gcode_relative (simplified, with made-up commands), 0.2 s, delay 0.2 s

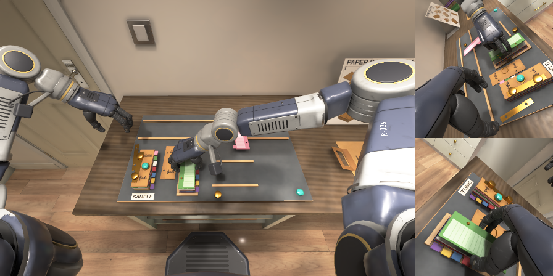R 362 70 953, 0 1 -100, -1 100 1, 49, tips 16 14 124, 24 78 126, 6 78 126, -10 42 56, -22 41 52. L 440 294 1069, 0 0 -100, -9 100 0, 63, tips 15 -8 124, 24 -86 125, 7 -86 125, -10 -41 66, -21 -39 59. Base. Head 0 54. Camera 107 1 1479, 58 0 -81, 0 -100 0

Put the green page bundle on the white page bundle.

T1 G91 G1 X0.2 Y0.1 Z-5.3 A0.0 B0.0 C0.0 S34.6
T2 G91 G1 X0.0 Y0.0 Z0.0 A0.0 B0.0 C0.0 S63.1
